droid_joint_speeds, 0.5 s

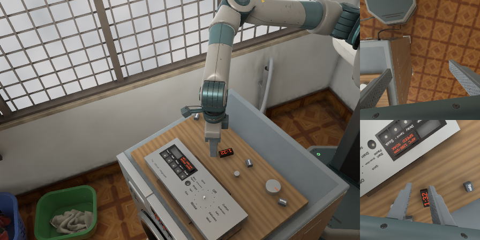R joints 113 32 -121 79 -67 76 86, 707 -255 89, 0 0 -100, -73 -68 0, 37. L joints 119 49 -90 110 -64 104 -116, 509 262 268, 0 0 -100, 0 100 0, 128. Torso joints 712. Camera 1179 242 1049, -37 -53 -76, -76 64 -8

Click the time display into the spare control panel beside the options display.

[-0.01, 0.08, 0.05, 0.26, -0.10, -0.03, -0.33, 0.71, 0.00, 0.00, 0.00, 0.00, 0.00, 0.00, 0.00, 0.00, 0.000]
